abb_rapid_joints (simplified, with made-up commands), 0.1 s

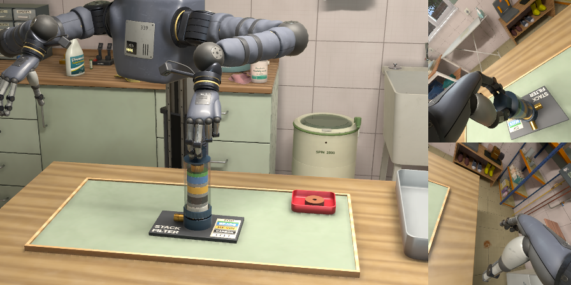R joints 81 15 -72 92 -134 94 -112, 594 8 241, 0 0 -100, 100 0 0, 96, tips 15 -12 123, 21 106 124, 4 106 125, -13 107 122, -28 104 102. L joints 112 84 -114 97 65 -62 49, 529 540 210, 0 1 -100, -88 -48 0, 30, tips 15 -23 124, 24 -69 126, 7 -68 125, -10 -41 58, -21 -41 53. Torso joints 751. Base. Camera 1604 1353 693, -77 -55 -33, -58 81 0
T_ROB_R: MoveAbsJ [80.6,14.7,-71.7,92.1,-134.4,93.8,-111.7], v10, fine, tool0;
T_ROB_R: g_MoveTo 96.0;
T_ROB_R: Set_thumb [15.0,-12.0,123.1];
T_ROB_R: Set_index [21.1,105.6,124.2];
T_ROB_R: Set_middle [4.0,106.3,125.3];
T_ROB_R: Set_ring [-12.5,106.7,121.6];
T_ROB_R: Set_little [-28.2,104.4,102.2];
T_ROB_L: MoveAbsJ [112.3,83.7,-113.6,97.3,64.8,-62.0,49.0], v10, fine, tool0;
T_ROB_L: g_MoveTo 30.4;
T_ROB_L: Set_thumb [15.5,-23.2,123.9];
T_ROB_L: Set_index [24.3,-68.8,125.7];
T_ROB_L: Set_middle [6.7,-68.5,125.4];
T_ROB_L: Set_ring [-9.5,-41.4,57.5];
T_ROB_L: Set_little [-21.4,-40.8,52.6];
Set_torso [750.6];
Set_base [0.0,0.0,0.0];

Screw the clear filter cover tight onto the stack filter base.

T_ROB_R: MoveAbsJ [80.6,14.8,-71.7,92.2,-134.4,93.9,-111.6], v10, fine, tool0;
T_ROB_L: MoveAbsJ [110.9,85.9,-111.5,92.0,81.7,-53.5,16.2], v300, fine, tool0;
T_ROB_L: g_MoveTo 15.7;
T_ROB_L: Set_thumb [15.4,-43.1,119.0];
T_ROB_L: Set_index [22.7,-56.5,122.1];
T_ROB_L: Set_middle [6.0,-57.1,121.3];
T_ROB_L: Set_ring [-10.0,-41.9,56.4];
T_ROB_L: Set_little [-21.4,-41.7,50.7];
